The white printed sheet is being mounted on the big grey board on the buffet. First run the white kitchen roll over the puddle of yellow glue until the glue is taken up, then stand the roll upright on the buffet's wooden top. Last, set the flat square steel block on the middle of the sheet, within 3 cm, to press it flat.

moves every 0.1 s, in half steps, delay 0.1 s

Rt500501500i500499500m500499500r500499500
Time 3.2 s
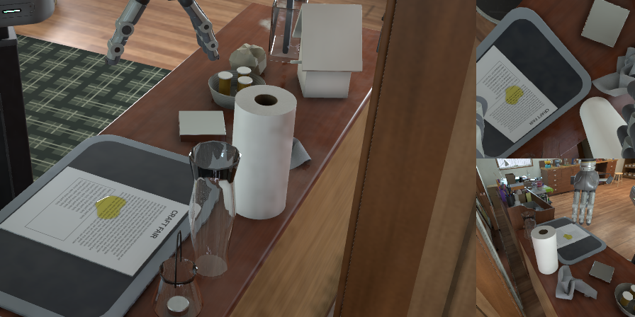C534 R474658574500600500593500536152t500408676i530590678m500590678r470590678e400537614

R514496492498494499500t500505500i500495500m500495500r500495500
R534490483495484496500
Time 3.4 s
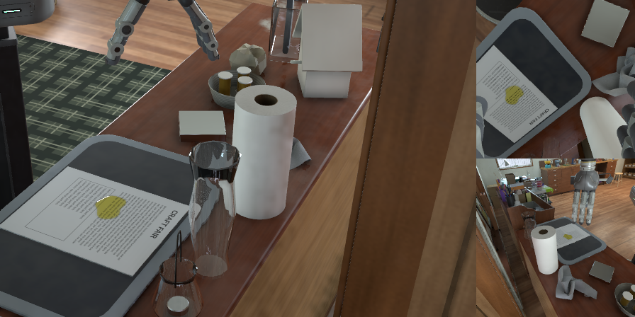C534 R475658574500600500593500537152t500408676i530589678m500589678r470589678e400537614

R550488476494474493500t500504500i500496500m500496500r500496500
R556490470493468491500t500503500i500496500m500496500r500496500
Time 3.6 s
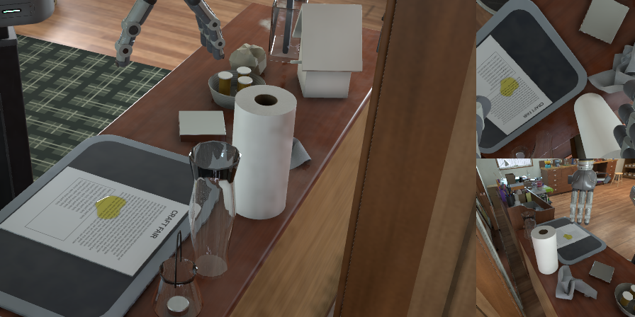C534 R479656572502600498590499544150t500412676i530585678m500585678r470585678e402538613

R556492470491466490500t500503500i500496500m500496500r500496500
R555492472489466489500t500503499
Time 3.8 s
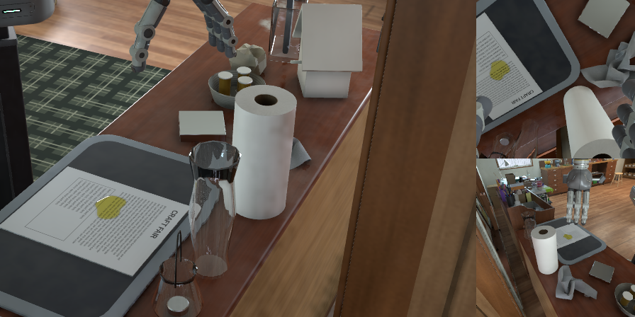C534 R486656568506600495583498555146t500414676i530583679m500583679r470583679e404539611

R555494472489466489500t500501500i500501500m500501500r500501500
R555496472489466489500t500505502i500498501m500498501r500498501
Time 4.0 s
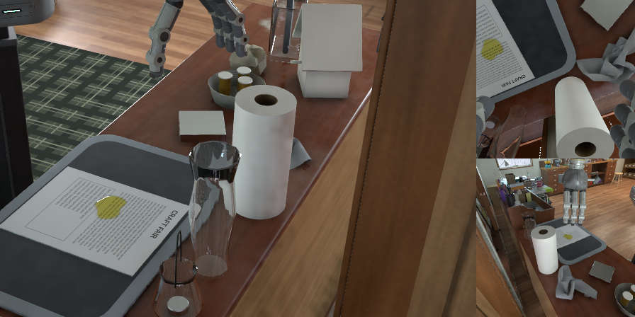C534 R492655565510599492575498566142t500416676i530581679m500581679r470581679e406541610

R556498470491466490500t500501500i500499500m500499500r500499500
R556496470491466490500t500506501i500497500m500497500r500497500
